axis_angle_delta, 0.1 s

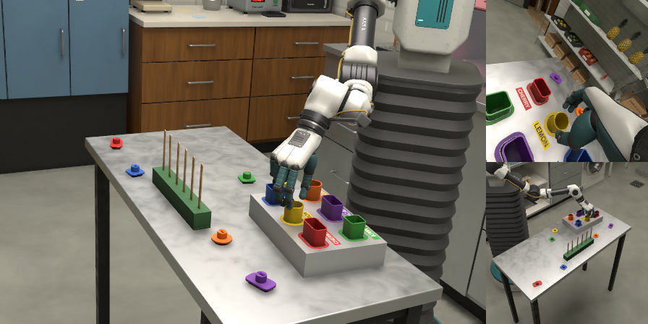R 658 -245 103, 1 0 -100, 91 -42 1, 45, tips 15 17 124, 24 77 125, 7 77 125, -10 40 66, -21 39 60. Base. Camera 1864 -106 641, -91 -19 -36, -23 97 7

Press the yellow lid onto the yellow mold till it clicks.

position: -0.1 0.1 0.4; rotation: 0.36 0.84 0.40 0.1; gripper: 4.5; thumb: 0.0 0.0 0.0; index: 0.0 0.0 0.0; middle: 0.0 0.0 0.0; ring: 0.0 0.0 0.0; little: 0.0 0.0 0.0
